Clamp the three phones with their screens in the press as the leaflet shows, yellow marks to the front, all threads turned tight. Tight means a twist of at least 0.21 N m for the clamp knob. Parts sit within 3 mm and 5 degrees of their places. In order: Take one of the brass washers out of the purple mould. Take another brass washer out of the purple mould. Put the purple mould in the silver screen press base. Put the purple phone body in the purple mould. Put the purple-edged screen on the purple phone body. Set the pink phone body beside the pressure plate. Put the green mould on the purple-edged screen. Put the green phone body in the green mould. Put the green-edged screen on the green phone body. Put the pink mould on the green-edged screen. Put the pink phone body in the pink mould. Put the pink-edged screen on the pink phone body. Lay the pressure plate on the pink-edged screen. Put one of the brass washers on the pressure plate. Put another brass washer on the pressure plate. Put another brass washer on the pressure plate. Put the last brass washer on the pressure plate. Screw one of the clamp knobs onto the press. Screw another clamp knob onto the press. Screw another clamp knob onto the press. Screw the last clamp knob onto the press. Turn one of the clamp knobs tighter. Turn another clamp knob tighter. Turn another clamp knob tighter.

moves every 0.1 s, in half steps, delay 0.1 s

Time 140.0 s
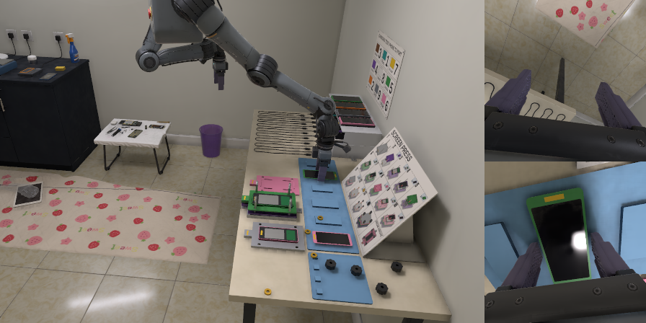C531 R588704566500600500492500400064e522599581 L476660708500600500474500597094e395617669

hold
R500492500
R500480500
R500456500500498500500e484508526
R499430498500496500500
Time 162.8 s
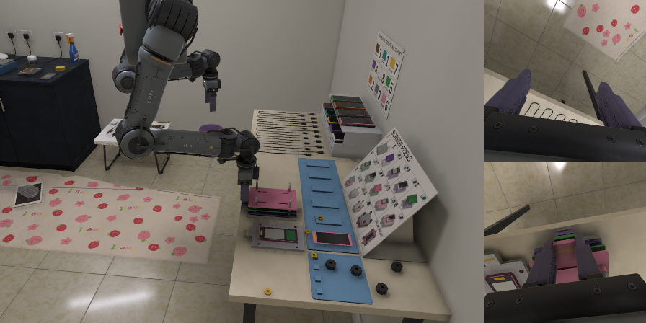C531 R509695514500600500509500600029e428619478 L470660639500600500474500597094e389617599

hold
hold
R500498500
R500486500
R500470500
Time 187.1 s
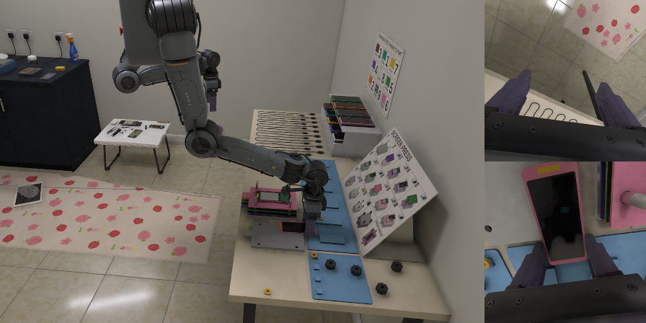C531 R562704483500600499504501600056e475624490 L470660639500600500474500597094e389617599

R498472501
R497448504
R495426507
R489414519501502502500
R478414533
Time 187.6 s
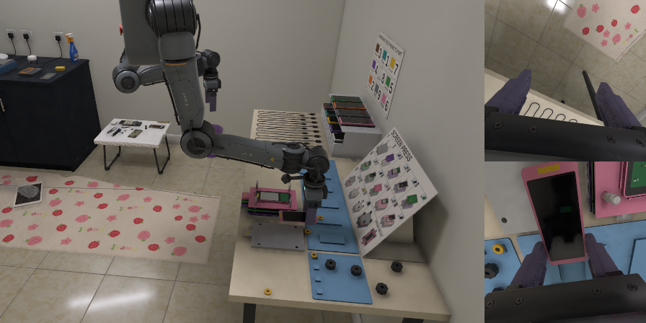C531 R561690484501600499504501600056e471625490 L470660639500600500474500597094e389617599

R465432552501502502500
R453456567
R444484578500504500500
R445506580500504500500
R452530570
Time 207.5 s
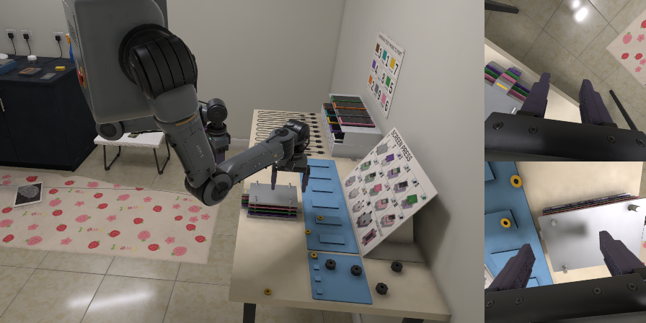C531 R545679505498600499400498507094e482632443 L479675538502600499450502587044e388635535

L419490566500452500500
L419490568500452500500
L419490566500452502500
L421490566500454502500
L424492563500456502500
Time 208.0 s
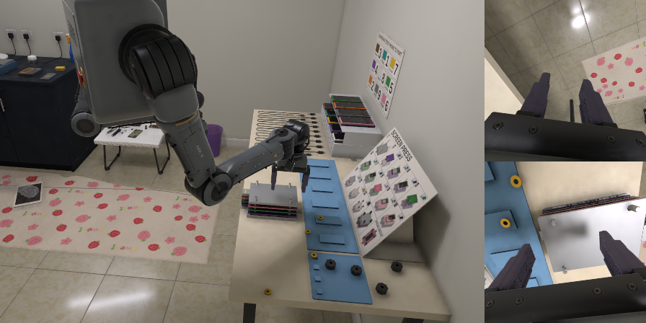C531 R545679505498600499400498507094e482632443 L456672557502600499417502556044e371629528

L438494551500464500500
L455494537500474500500
L475498518500486502500
L493500506
hold
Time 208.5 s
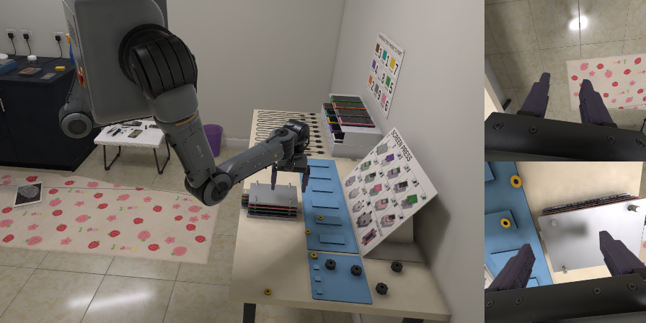C531 R545679505498600499400498507094e482632443 L446671565502600500407502537044e368627522

L502500500500500500500
hold
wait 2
R501500498
hold
hold
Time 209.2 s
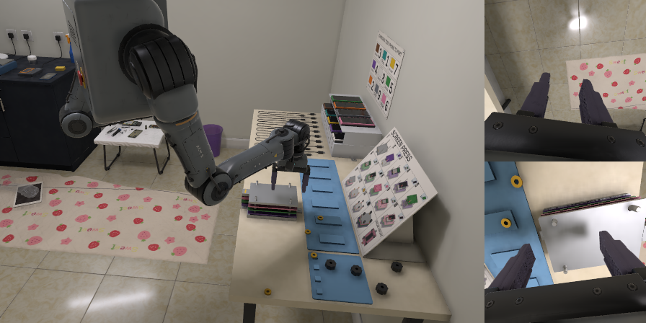C531 R546679505498600499400498507094e482632443 L446671565502600500407502537044e368627522

hold
R515500476500522500460
R531500450500546500460
R548502425500566498460
R556506413500578498500
R554522415500574498500
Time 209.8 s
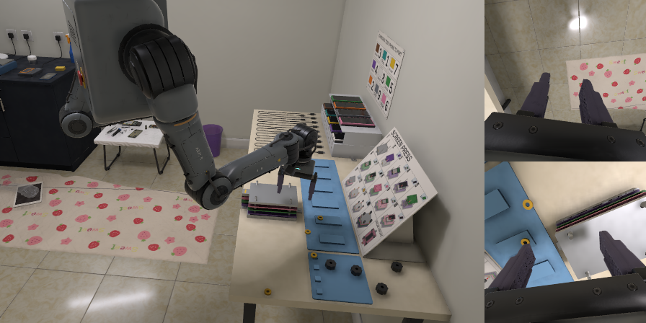C531 R553680493498600500411499545089e483633437 L446671565502600500407502537044e368627522

R545540428500564498460
R526552455498540499467
R510552481498516499500
R503532497
hold
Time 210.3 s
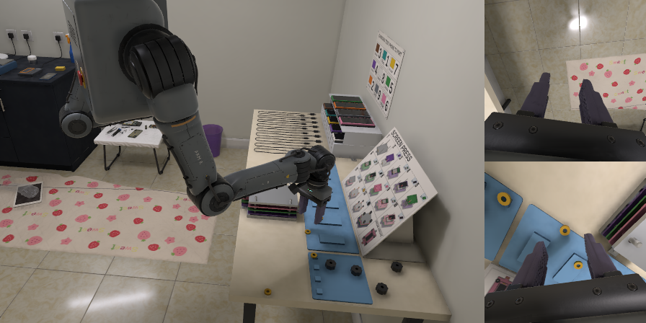C531 R561691479499600500436500577053e484633434 L446671565502600500407502537044e368627522

hold
hold
hold
hold
R500526500
R498550500
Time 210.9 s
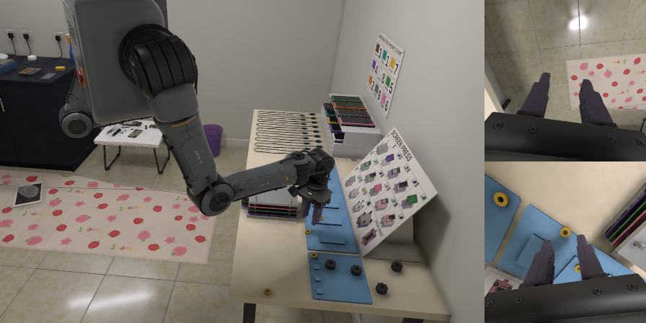C531 R562693479500600499435500576034e484633435 L446671565502600500407502537044e368627522

R498554500
R500546502
R502534501
R500522500
R500510500
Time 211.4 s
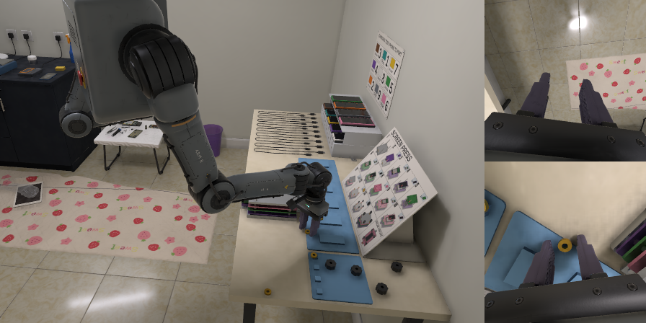C531 R562705480500600499435500576034e484632436 L446671565502600500407502537044e368627522

hold
R500500500
hold
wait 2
R500474500
R500448500
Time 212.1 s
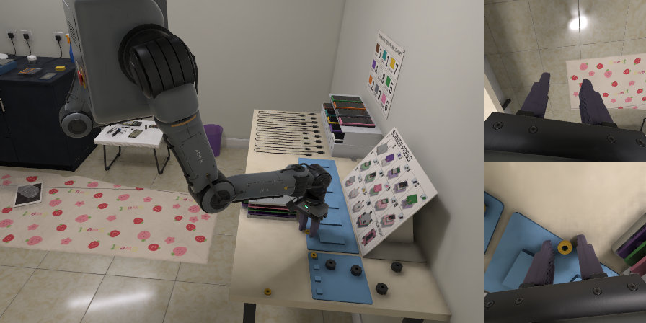C531 R561703480499600500435500576034e484633436 L446671565502600500407502537044e368627522

R502436500
R500442500
R500466500
R500490500
hold
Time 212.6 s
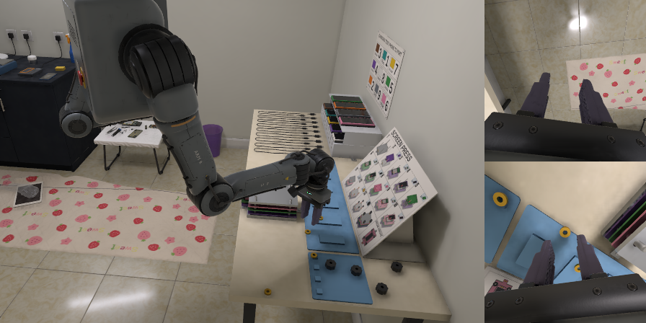C531 R562691480500600500435500576034e484633434 L446671565502600500407502537044e368627522

hold
R500526500500502500500
R500550500
R500554500
R500546500
R500534500
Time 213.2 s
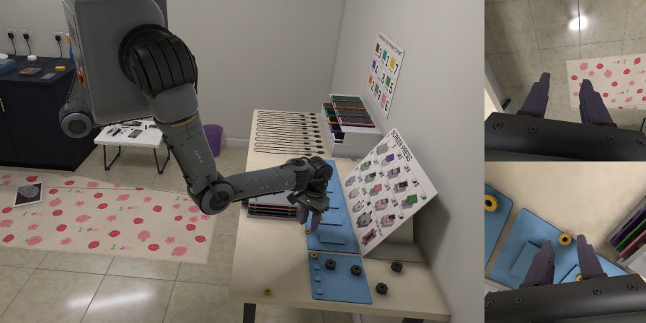C531 R562701480499600499436500577034e484633436 L446671565502600500407502537044e368627522

R500522500
hold
R500502500
hold
hold
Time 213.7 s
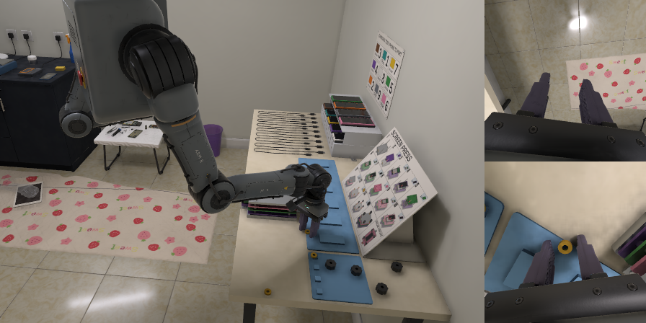C531 R561705480500600500436500577034e484632436 L446671565502600500407502537044e368627522

hold
R500474500
R500446500
R502436500
R500444500
R500466500
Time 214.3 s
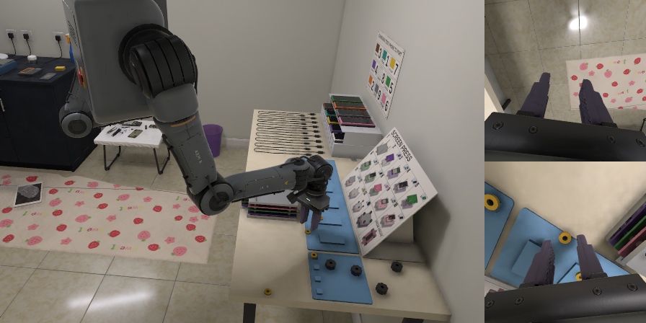C531 R562694480500600500436500577034e483633434 L446671565502600499407502537044e368627522

hold
hold
hold
R500524500500502500500
R500548500
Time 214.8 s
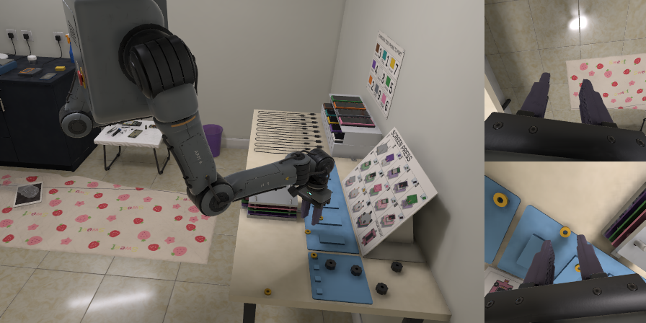C531 R562693480500600499436500577034e484633435 L446671565502600500407502537044e368627522

R500554500502502500500
R500548502
R500536500
R500522500
R500510500
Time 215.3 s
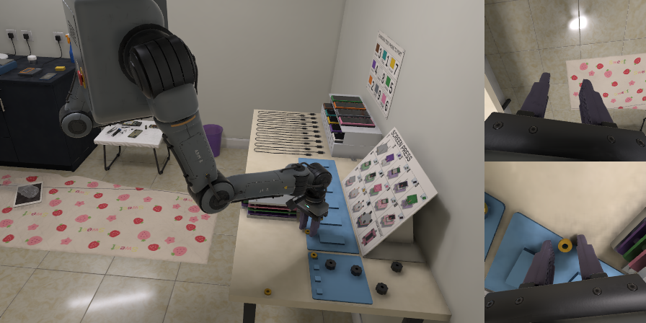C531 R562705480500600500437500578034e484632436 L446671565502600500407502537044e368627522

hold
hold
R500500500500500500476
hold
hold
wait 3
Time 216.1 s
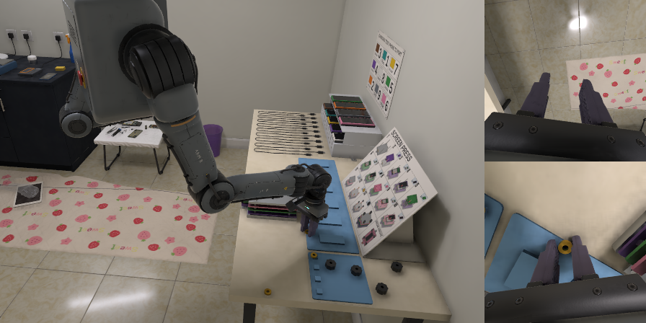C531 R562705480500600500437500578018e484632436 L446671565502600500407502537044e368627522

hold
hold
R500498500
R500492500
R500490500
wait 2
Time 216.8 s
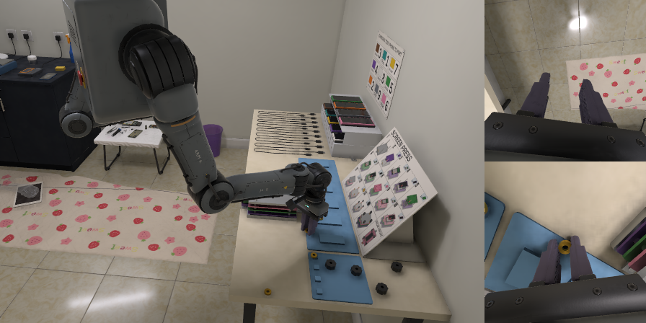C531 R561704480500600500437500578018e484633436 L446671565502600500407502537044e368627522

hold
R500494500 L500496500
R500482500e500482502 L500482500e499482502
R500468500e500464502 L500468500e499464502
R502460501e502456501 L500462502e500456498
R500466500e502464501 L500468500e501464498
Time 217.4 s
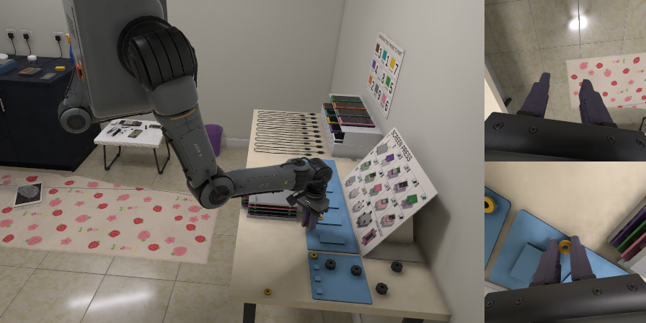C531 R562697480500600500437500578018e484626436 L446665565502600500407502537044e368621523

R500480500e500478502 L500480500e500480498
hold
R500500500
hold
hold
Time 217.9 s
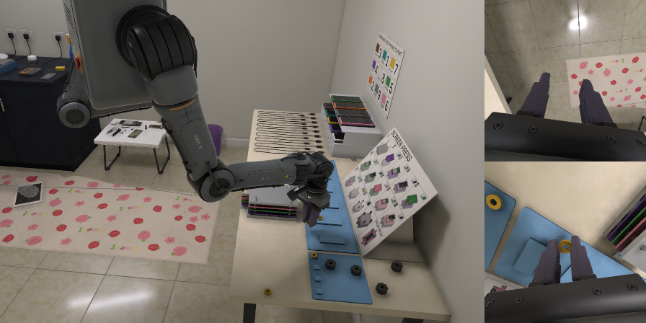C531 R562695480500600500437500578014e484624437 L446662565502600500407502537044e368618522

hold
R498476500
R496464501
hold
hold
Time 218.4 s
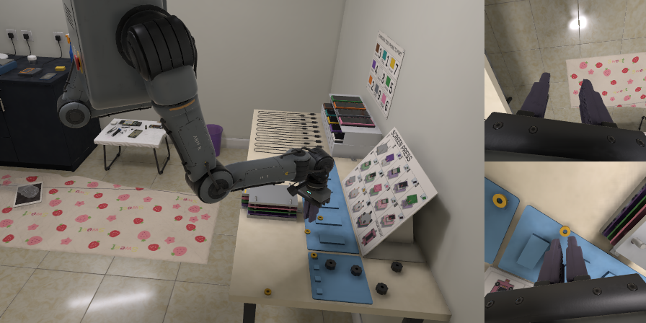C531 R561690480500600500437500578010e483624436 L446662565502600500407502537044e368618523

hold
hold
R500500500500500500524
hold
hold
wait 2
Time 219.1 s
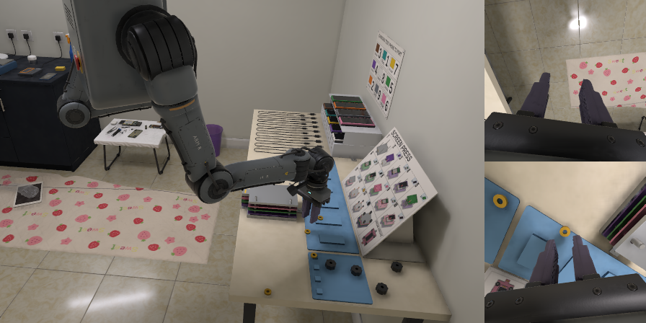C531 R561690480500600500437500578034e483624436 L446662565502600500407502537044e368618523

hold
R500510500
R502534500
R502552501
R500554502
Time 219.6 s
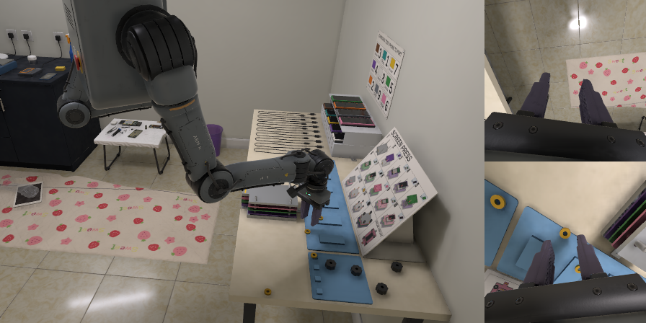C531 R561696480500600500437500578034e484624437 L446662565502600500407502537044e368618523

R500546502
R500534500
R500520500
hold
hold
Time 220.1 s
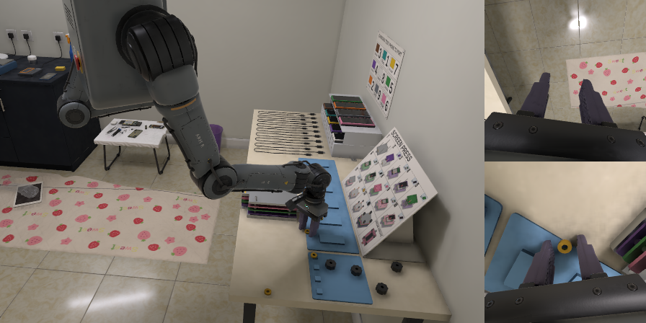C531 R561705480500600500437500578034e486623439 L446662565502600500407502537044e368618523

hold
R501474498
R501446498
R500436500498500500500
R498444500
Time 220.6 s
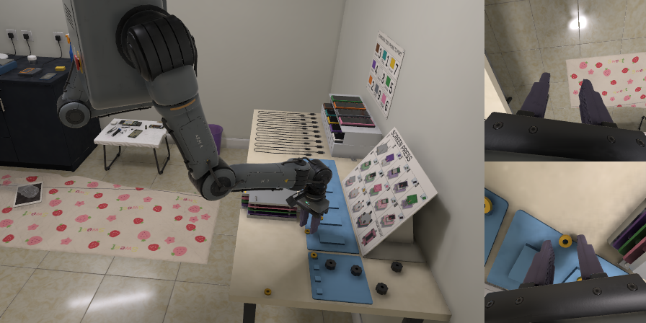C531 R562697480500600500437500578034e484624436 L446662565502600499407502537044e368618522

R500466502
R500488500
hold
hold
R500526500
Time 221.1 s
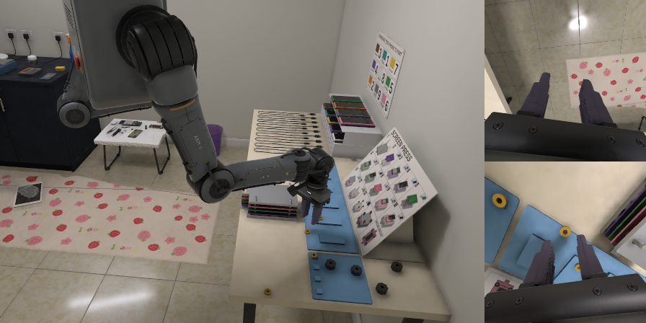C531 R561691480500600500437500578034e484624436 L446662565502600500407502537044e368618523

R500550500500502500500
R498554500
R500546500
R500536500
R500524500
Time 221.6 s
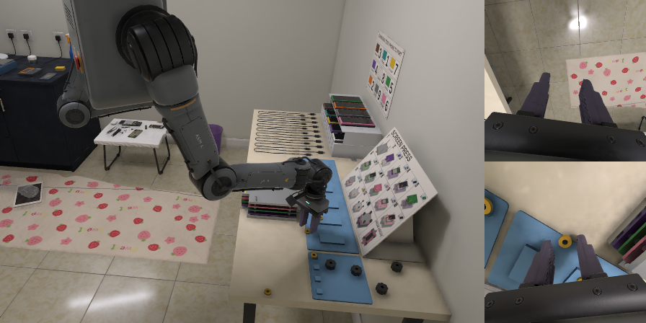C531 R561703480500600499438500578034e486623438 L446662565502600500407502537044e368618523

hold
hold
R500500500
hold
R500496500
R500474500
